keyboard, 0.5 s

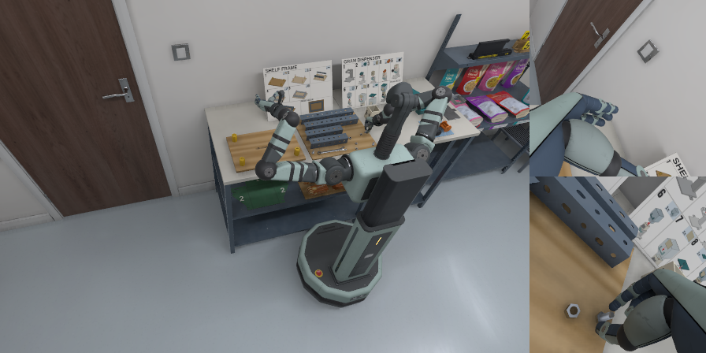R 641 1232 1386, -1 100 0, -11 0 99, 9, tips 13 24 104, 13 55 105, 6 36 62, -8 34 56. L 48 899 1233, 11 5 99, 94 -34 -9, 81, tips 13 10 103, 18 -89 104, 3 -89 105, -11 -90 102. Base. Camera 2081, 3 77 64, 100 -4 0

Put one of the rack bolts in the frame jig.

R> f1
